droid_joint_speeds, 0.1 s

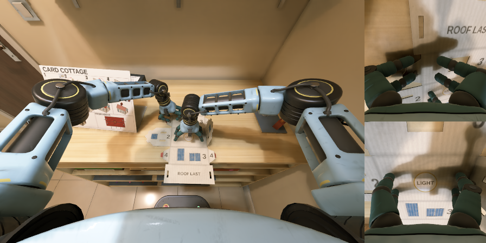R joints 89 20 -110 97 -93 70 -11, 426 -33 13, 0 0 -100, -2 -100 0, 112, tips 19 -67 131, 19 66 131, -19 66 131, -19 -67 131. L joints 89 17 -116 67 -67 55 -50, 545 48 3, -1 -26 -97, -2 -97 26, 35, tips 19 26 110, 19 -26 110, -19 -26 110, -19 26 110. Torso joints 664. Base. Head 0 54. Camera 123 0 555, 59 0 -81, 0 -100 0

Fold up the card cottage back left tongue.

[0.00, 0.00, 0.00, 0.00, 0.00, 0.00, 0.00, 0.09, 0.000, 0.000, 0.000, 0.000, 0.000, 0.000, 0.000, 0.000, 0.000, 0.000, 0.000, 0.000, 0.11, 0.06, 0.02, 0.13, 0.01, 0.06, 0.06, 0.68, 0.000, 0.000, 0.000, 0.000, 0.000, 0.000, 0.000, 0.000, 0.000, 0.000, 0.000, 0.000, 0.000, 0.000, 0.000, 0.00, 0.00, 0.00]
